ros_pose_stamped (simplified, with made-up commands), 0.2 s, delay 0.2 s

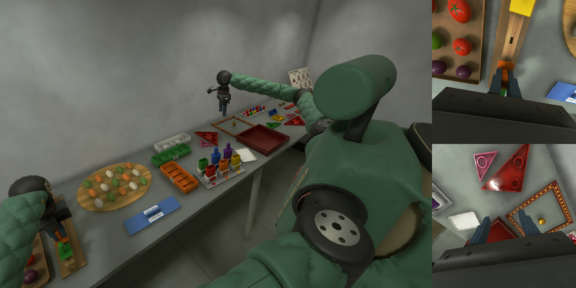R 662 -538 1001, 0 0 -100, 68 -73 0, 60. L 823 413 880, 0 0 -100, -36 -93 0, 12. Base. Camera 180 552 1515, 36 -76 -54, -90 -44 2
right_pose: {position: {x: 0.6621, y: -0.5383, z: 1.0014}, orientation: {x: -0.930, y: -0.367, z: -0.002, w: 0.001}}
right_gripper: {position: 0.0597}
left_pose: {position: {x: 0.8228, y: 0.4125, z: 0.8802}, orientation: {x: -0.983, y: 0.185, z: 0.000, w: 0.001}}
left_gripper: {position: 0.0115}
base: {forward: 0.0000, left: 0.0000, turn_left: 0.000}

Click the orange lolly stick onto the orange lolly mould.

right_pose: {position: {x: 0.6624, y: -0.5380, z: 1.0013}, orientation: {x: -0.930, y: -0.367, z: -0.001, w: 0.002}}
left_pose: {position: {x: 0.8228, y: 0.4122, z: 0.8990}, orientation: {x: -0.983, y: 0.185, z: 0.000, w: 0.001}}
left_gripper: {position: 0.0065}
base: {forward: 0.0000, left: -0.0001, turn_left: 0.000}
